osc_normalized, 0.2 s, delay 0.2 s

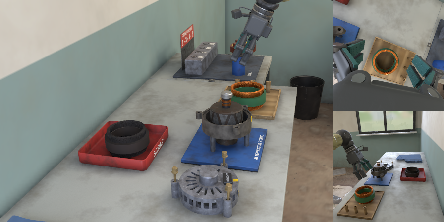R 662 -384 939, 41 -12 -90, -27 -96 0, 112. Camera 893 836 1318, 1 -91 -41, -100 2 -6

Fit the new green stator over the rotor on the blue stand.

[-0.002, -0.001, -0.116, 0.000, 0.000, 0.000, -1.00]
